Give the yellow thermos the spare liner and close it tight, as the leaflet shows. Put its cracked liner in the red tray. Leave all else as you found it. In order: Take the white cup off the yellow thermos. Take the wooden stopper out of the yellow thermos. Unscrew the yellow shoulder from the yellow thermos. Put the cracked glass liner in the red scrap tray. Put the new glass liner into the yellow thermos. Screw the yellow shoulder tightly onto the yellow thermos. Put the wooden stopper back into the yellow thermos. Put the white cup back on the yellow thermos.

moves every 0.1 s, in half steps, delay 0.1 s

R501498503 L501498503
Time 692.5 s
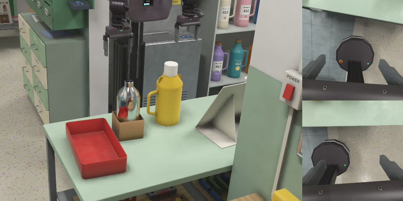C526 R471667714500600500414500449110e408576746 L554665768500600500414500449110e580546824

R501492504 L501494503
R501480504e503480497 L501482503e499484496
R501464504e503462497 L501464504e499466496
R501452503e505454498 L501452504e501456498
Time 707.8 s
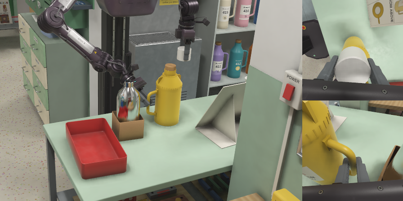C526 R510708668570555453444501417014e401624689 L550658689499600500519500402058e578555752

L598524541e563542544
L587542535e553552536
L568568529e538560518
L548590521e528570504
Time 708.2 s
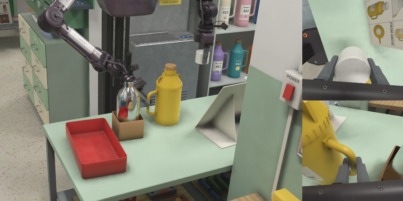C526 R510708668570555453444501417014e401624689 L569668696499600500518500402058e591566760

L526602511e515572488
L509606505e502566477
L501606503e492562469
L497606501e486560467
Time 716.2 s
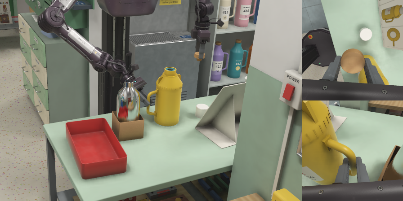C526 R510708668570554453444501417014e401624689 L566666714500600500518500402046e599569774

L532590530e515550512
L520598520e514574503
L509602512e506574489
R499498502 L502602505
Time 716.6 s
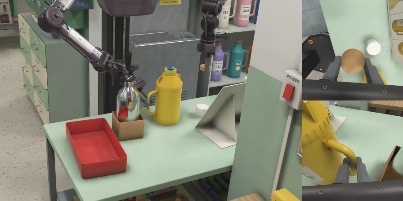C526 R510708668570554453444501417014e401624689 L574689721500600501518501402046e603584778

L499602502
L497602501
L497600501
L499592502
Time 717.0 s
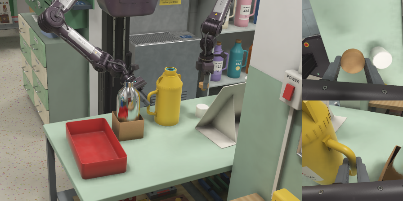C526 R510708668570555453444501417014e401624689 L574712721500600501518501402046e600596771

L499572502
L497552501
L498536499
L499524502498500499520
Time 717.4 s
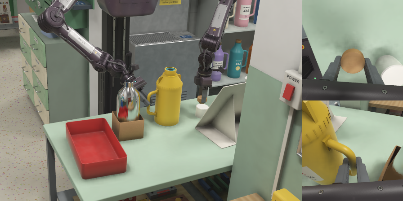C526 R510708668570555453444501417014e401624689 L574727721500600500518500402046e597603767

L499512502
hold
hold
hold
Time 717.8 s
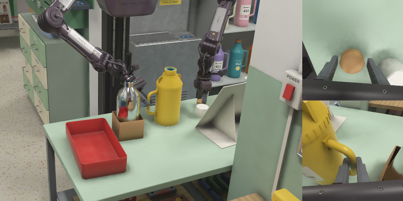C526 R510708668570554453444501417014e401624689 L574730721500600500518500402066e597604767

hold
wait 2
L499480502
L499458502500500500503
L497432501
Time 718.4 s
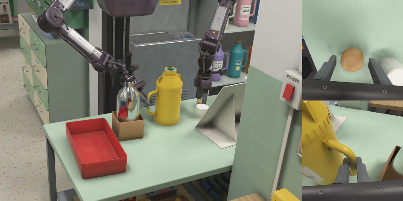C526 R510708668570554453444501417014e401624689 L574725721500600500518500402066e598602768

L499410504500504500500
L499398502500510500500
L499394502502514501500e512442521
L499394502502514501500e506444519
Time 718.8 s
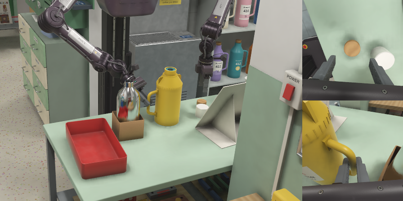C526 R510708668570554453444501417014e401624689 L574704721500600499512499401069e602590775

L498394499500514500500e503450520
L492394497500516500500e499452515
L484396490502518501500e495452502
L468406476503520499500e490460480
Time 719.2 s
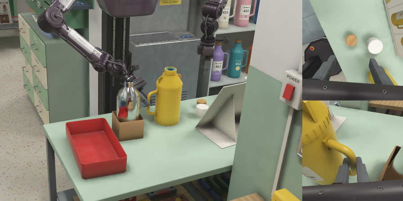C526 R510708668570554453444500417014e401624689 L573684720500600499502499400069e603582780

L453418460503520499500e481464453
L437440446502518501500e471468432
L427462436500516500500
L422482432500516500500e449476410
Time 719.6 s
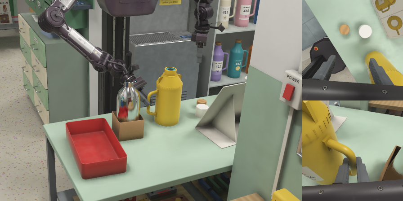C526 R510708668570554453444501417014e401624689 L562668710500600500488500401069e599573772

L420492431500514500500e437474408
L421496429500512500500e435486413
L422498432500512500500e433500419
L425498435500512500500e431504426
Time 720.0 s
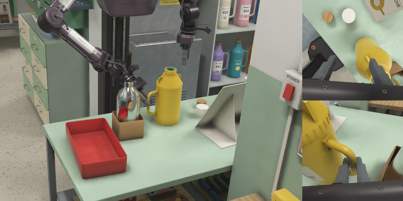C526 R510708668570554453444501417014e401624689 L543667693500600501476501403069e583569748

L428498438497512501500
L443498452497510501500
L465500468498506499500
L484500486
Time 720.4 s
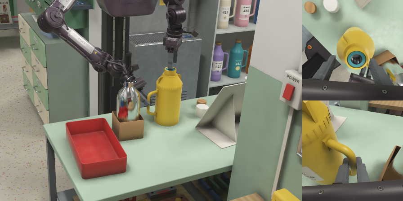C526 R510708668570554453444501417014e401624689 L530667681501600500469500405069e571570738

L496498499499502502500
hold
hold
hold
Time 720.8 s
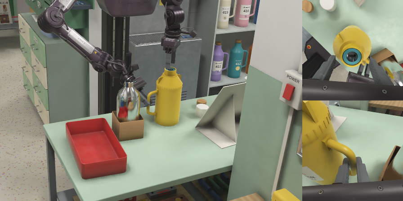C526 R510708668570554453444501417014e401624689 L530667681500600500469500405069e570570738

hold
L502516505
L502534505
L503540503
L501534503
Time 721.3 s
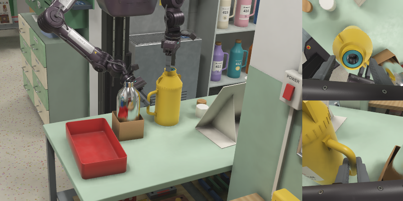C526 R510708668570554453444501417014e401624689 L530671681500600500469500405069e570572737

L501520504
L501506504
hold
L501498503500500500467
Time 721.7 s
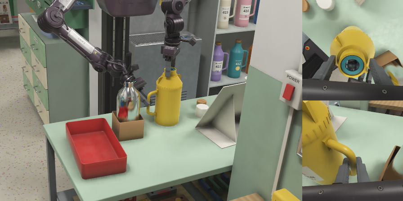C526 R510708668570554453444501417014e401624689 L530676681500600500469500405069e570575736

hold
hold
hold
hold
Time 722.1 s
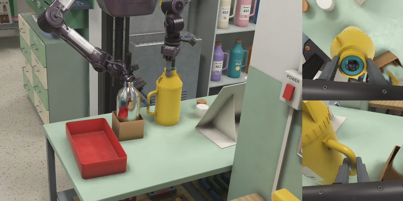C526 R510708668570554453444501417014e401624689 L530676681500600500469500405050e570575736

hold
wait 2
L501498504500486500500
L501498504500470500500
L502498501498450499500
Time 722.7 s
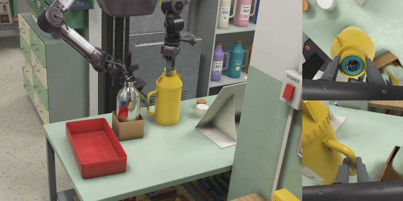C526 R510708668570555453444501417014e401624689 L530676681500600500471500404050e570575736

R500498506498502499500 L502498501498434499500
L504498501500412500500
L504498499500396500500e499510497
L502498501500392500500
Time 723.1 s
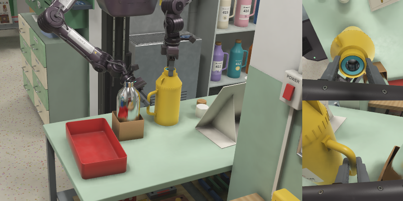C526 R510708668569554453443501418014e401624689 L530675681500600500527500404050e571579736

L502498501499394497500e493502495
L502498501500394500500e493500495
L502498501500394500500e493498495
L501498503498394499500e495504496
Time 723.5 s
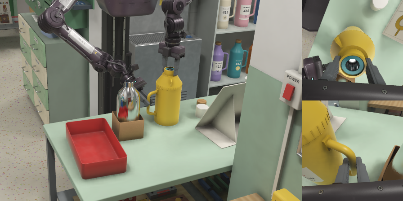C526 R510708668569554453443501418014e401624689 L530675681500600501588501453050e571579736

L501498503498394499500e495504496
L501498503500394500500e495506496
L502498501500394500500e493502495
L499498502500394500500e491498495
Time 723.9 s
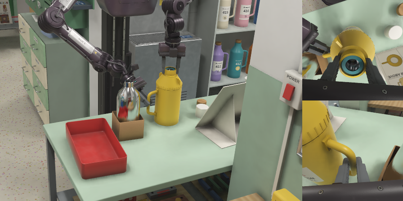C526 R510708668569554453443501418014e401624689 L530675681500600500596500530050e572579736

L499498502500394500500e493500495
L499498502500392500500e495504496
L501498503500392500500e497506497
L501498503500394500500e498496499
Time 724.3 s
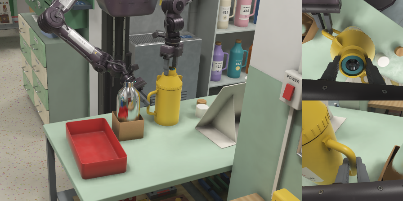C526 R510708668570554453443501418014e401624689 L530675681500600500545500589050e571579736

L501498503500394500500
L499498502500394500500e495504496
L502498501500394500500e495504496
L499498502500394500500e498498499
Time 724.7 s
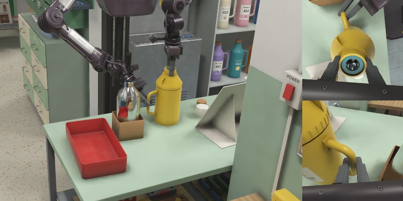C526 R510708668569554453443501418014e401624689 L530675681500600500468500595050e571579736

L501498503500394500500e498498499
L499498502500394500500e498496499
L502498501500396500500e497506497
L499498502498412499500e500500500
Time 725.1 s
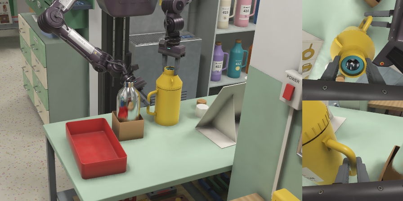C526 R510708668570554453443501418014e401624689 L530675681500600500414500551050e571578736

L501498503497432501515
L502498501499460502500e500500500
L502498501500486500500
hold
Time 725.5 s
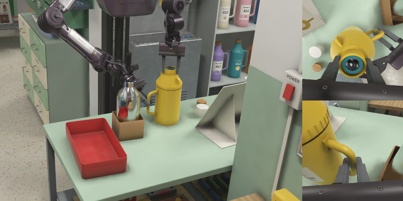C526 R510708668569554453443501418014e401624689 L530675681500600501400500501050e571578736

hold
hold
L501500504499504502500
L501500504499528502500
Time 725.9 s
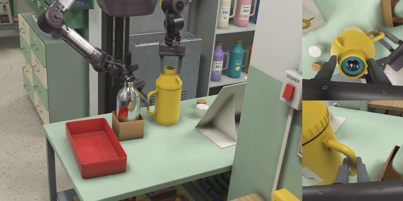C526 R510708668570554453443501418014e401624689 L530675681500600500400500502065e571578737

L501498504498556499500
L499498502498578499500
L501498503500594500500e483476494
L501498503500600500500
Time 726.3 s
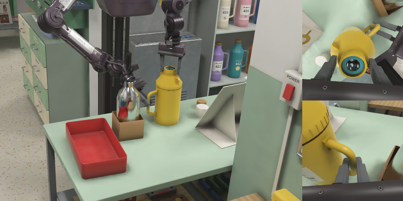C526 R510708668570554453443501418014e401624689 L530675681500600500412500547065e570575736

L501498503500600500500
L499498504500600500500e480476495
L501498504500600500500
L501498504500600500500e478474496
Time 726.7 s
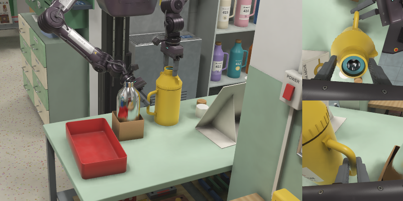C526 R510708668570554453443501418014e401624689 L530675681500600501469499595065e567569736

L501498503498600499500
L501498503497600501500e488488498
L501500504499600502500
L503500503500600500500e494498498
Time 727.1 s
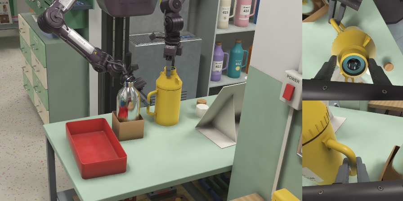C526 R510708668570554453443501418014e401624689 L530675681500600500543500590065e564564736

L501498503500600500500e497504497
L501498503500600500500e499506497
L501498504498602499500e499504497
L501498504500600500500e499504497
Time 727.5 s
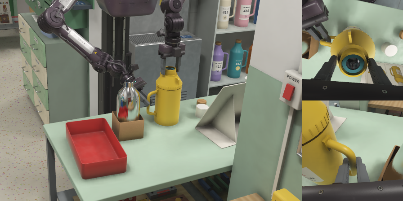C526 R510708668570554453443501418014e401624689 L530675681500600500594500535065e563564736

L501498503500600500500e497504497
L501500503500600500500e499504497
L501500504500600500500e499504497
L501498504499600502500e496500499
